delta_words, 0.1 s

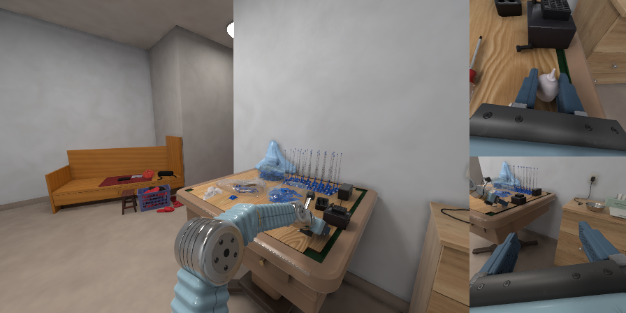R 425 251 -32, 33 7 94, 92 -26 -30, 94. L 337 391 598, 71 53 46, 55 0 -84, 32. Camera 420, 0 18 98, 100 0 0

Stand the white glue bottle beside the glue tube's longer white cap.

R right 0 tipaway 0 L down 2 away 1 cw 1 close 3
